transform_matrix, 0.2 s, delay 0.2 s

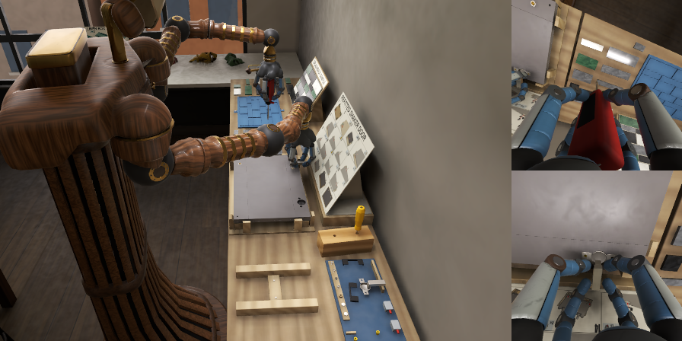R 690 331 87, 0 0 -100, 76 65 0, 37, tips 0 -29 178, 30 1 178, 1 28 178, -28 -1 177. L 619 644 281, -2 -1 -100, -83 56 1, 35, tips 0 29 177, 30 -3 177, 2 -26 176, -25 -2 176. Base. Camera 181 -1121 1097, 17 80 -57, 98 -21 -1
right matrix: -0.648 0.762 0.001 0.690 0.762 0.648 0.001 0.331 0.000 0.001 -1.000 0.087; gripper: 0.037; thumb: 0.000 -0.029 0.178; index: 0.030 0.001 0.178; middle: 0.001 0.028 0.178; ring: -0.028 -0.001 0.177
left matrix: -0.564 -0.825 -0.016 0.619 -0.825 0.565 -0.005 0.644 0.013 0.010 -1.000 0.281; gripper: 0.035; thumb: 0.000 0.029 0.177; index: 0.030 -0.003 0.177; middle: 0.002 -0.026 0.176; ring: -0.025 -0.002 0.176
base: 0.000 0.000 0.000

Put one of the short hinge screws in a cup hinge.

right matrix: -0.647 0.762 0.001 0.690 0.762 0.647 0.001 0.331 0.000 0.001 -1.000 0.098; gripper: 0.039; thumb: 0.000 -0.030 0.179; index: 0.030 0.000 0.179; middle: 0.000 0.029 0.179; ring: -0.029 0.000 0.178
left matrix: -0.564 -0.825 -0.016 0.619 -0.825 0.564 -0.006 0.644 0.013 0.010 -1.000 0.282; gripper: 0.021; thumb: -0.002 0.005 0.163; index: -0.004 -0.004 0.157; middle: 0.004 0.009 0.153; ring: 0.010 -0.002 0.153
